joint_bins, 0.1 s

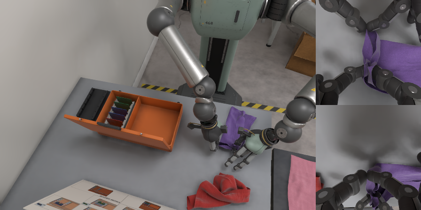R joints 110 -2 -129 67 -38 34 -6, 643 85 41, 5 32 -95, -100 2 -4, 0, tips 0 -11 143, 23 77 145, 0 5 143, -23 87 142. L joints 104 38 -118 79 -47 35 138, 642 159 42, 3 -52 -85, -100 6 -7, 0, tips 0 10 143, 23 -87 141, 0 -6 144, -23 -77 145. Torso joints 589. Base. Camera 1040 26 896, -51 -23 -83, -29 95 -9

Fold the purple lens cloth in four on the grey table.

123 122 128 111 121 133 118 0 128 128 128 128 128 128 128 128 128 128 128 128 127 122 126 115 128 134 124 0 128 128 128 128 128 128 128 128 128 128 128 128 128 128 128 128
